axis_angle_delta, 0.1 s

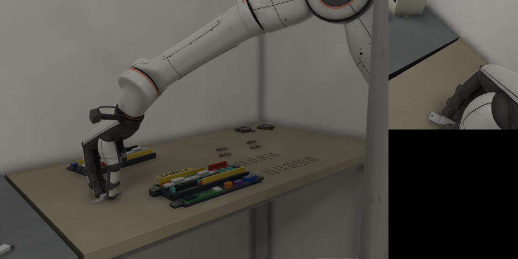R 347 636 822, -1 1 -100, 62 79 0, 12, tips 21 47 178, 34 79 178, 9 81 178, -14 57 90, -30 56 81. Base. Camera -518 355 1149, 98 7 -21, 7 -100 -3

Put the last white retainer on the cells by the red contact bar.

position: 0.1 0.1 0.7; rotation: 0.48 -0.87 -0.13 0.3; gripper: 0.0; thumb: 0.1 0.8 -0.2; index: 0.0 -0.1 0.0; middle: -0.1 -0.2 -0.1; ring: 0.0 0.0 -0.3; little: 0.0 0.1 -0.2
base: 0.0 0.0 0.0
